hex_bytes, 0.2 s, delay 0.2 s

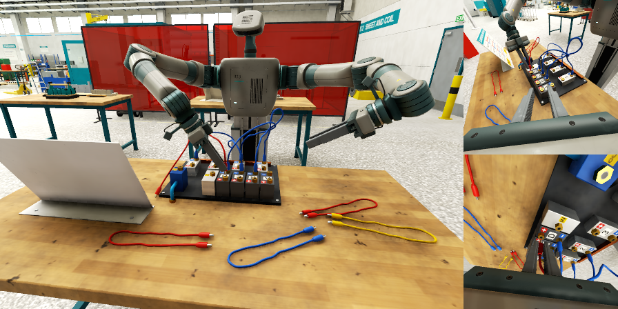R -32 343 780, 54 84 5, -10 0 100, 13. L 243 226 699, -73 54 41, 48 -2 88, 34. Base. Camera 1327, 0 36 93, 100 0 0

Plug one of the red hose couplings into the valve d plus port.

823802844800800800FF4800800800800800800BB3800800800
